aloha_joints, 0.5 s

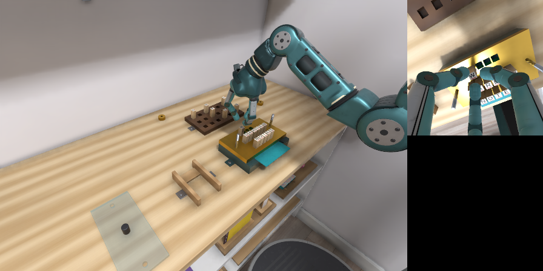R joints -7 5 113 17 -82 151, 454 69 905, 3 -6 -100, -79 -61 1, 20, tips 0 -19 152, 15 9 152, -16 9 152. Torso joints 744. Base. Camera 95 487 1261, 62 -47 -63, -58 -81 2
[-0.122, 0.095, 1.972, 0.292, -1.440, 2.636, 0.13, 0.000, -0.019, 0.152, 0.015, 0.009, 0.152, -0.016, 0.009, 0.152, 0.744, 0.000, 0.000, 0.000]

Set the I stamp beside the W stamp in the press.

[0.072, 0.390, 1.600, 0.633, -1.686, 1.838, 0.15, 0.000, -0.019, 0.153, 0.017, 0.009, 0.152, -0.017, 0.009, 0.153, 0.744, 0.000, 0.000, 0.000]
